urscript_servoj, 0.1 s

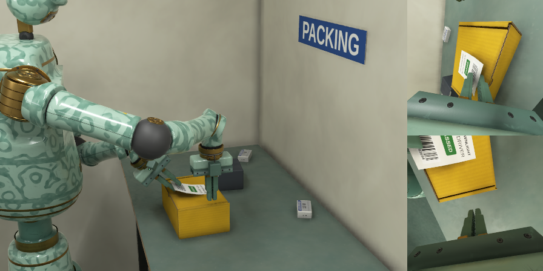R joints 76 31 -88 84 105 -98 -8, 504 -161 143, 0 0 -100, 100 4 0, 4. L joints 16 -2 -55 105 6 -107 -2, 423 -17 125, 70 4 -71, -71 -3 -70, 12. Torso joints 408. Base. Camera 187 -1496 782, 21 93 -32, 97 -22 -2
servoj([1.3296, 0.5340, -1.5366, 1.4677, 1.8377, -1.7031, -0.1471]) # right
rq_move(246) # right
servoj([0.2871, -0.0263, -0.9661, 1.8289, 0.0993, -1.8662, -0.0359]) # left
rq_move(227) # left
set_torso([0.408])
set_base([0.000, 0.000, 0.0000])

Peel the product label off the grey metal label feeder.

servoj([1.3314, 0.3981, -1.5467, 1.3716, 1.8306, -1.7056, -0.1047]) # right
rq_move(239) # right
servoj([0.2416, 0.0041, -0.9452, 1.9590, 0.1282, -1.9542, -0.0461]) # left
set_base([0.000, 0.000, 0.0003])
